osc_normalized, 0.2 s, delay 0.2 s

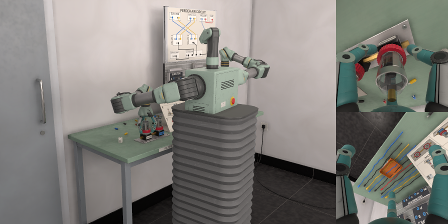R 236 -579 271, 0 0 -100, 100 3 0, 142, tips 0 -82 147, 71 41 147, -71 41 147. L 449 35 68, 0 1 -100, 4 100 1, 65, tips 0 40 146, 35 -21 146, -35 -20 146. Base. Camera -776 1480 632, 57 -79 -23, -81 -59 0

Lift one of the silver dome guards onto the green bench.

[0.000, 0.000, 0.000, 0.000, 0.000, 0.000, -1.00, 0.000, 0.000, 0.000, 0.000, 0.000, 0.000, 0.000, 0.000, 0.000, 0.001, 0.000, 0.075, 0.004, 0.004, -0.463, 0.07, 0.000, 0.000, 0.000, 0.000, 0.000, 0.000, 0.000, 0.000, 0.000, 0.000, 0.000, 0.000]
